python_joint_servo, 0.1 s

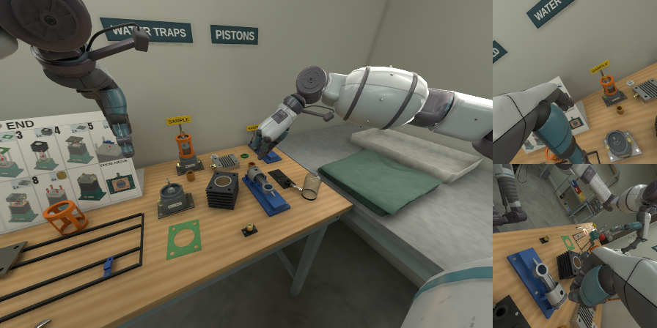R joints -24 96 69 112 128 -65 -80, 634 -380 129, 36 8 -93, -10 99 4, 0, tips 21 49 154, 25 66 155, 8 54 88. L joints 136 29 -73 110 68 -100 76, 717 -22 251, 0 0 -100, -100 0 0, 119, tips 22 14 152, 30 -130 154, 6 -129 154. Torso joints 268. Base. Camera 254 -51 416, 69 -48 -55, -57 -82 0
right.servo_j([-0.411, 1.681, 1.196, 1.951, 2.232, -1.134, -1.404])
right.gripper.move(0.000)
right.move_thumb(0.021, 0.049, 0.154)
right.move_index(0.025, 0.066, 0.155)
right.move_middle(0.008, 0.054, 0.088)
left.servo_j([2.375, 0.509, -1.276, 1.926, 1.190, -1.751, 1.319])
left.gripper.move(0.119)
left.move_thumb(0.022, 0.014, 0.152)
left.move_index(0.030, -0.130, 0.154)
left.move_middle(0.006, -0.129, 0.154)
torso.move(0.268)
base.move(0.000, 0.000, 0.000)

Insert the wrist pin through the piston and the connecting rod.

right.servo_j([-0.411, 1.679, 1.196, 1.951, 2.232, -1.134, -1.405])
right.move_thumb(0.021, 0.053, 0.152)
right.move_index(0.026, 0.061, 0.154)
right.move_middle(0.008, 0.054, 0.087)
left.gripper.move(0.094)
left.move_index(0.023, -0.130, 0.153)
left.move_middle(0.007, -0.062, 0.121)
